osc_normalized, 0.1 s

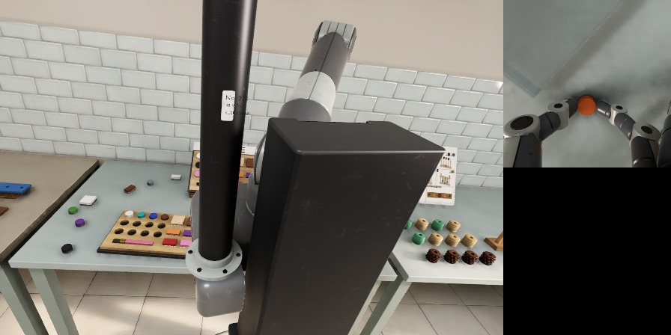R 457 -244 26, 5 3 -100, 86 51 5, 24, tips 0 -25 176, 30 119 162, 0 22 178, -30 121 161. Base. Camera -347 206 689, 84 -27 -48, -24 -96 11

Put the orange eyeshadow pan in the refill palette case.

[-0.001, 0.007, 0.057, 0.000, 0.000, 0.000, 0.88, 0.000, 0.000, 0.000, 0.000, 0.000, 0.000, 0.000, 0.000, 0.000, 0.000, -0.014, 0.008, 0.000, 0.000, 0.000]
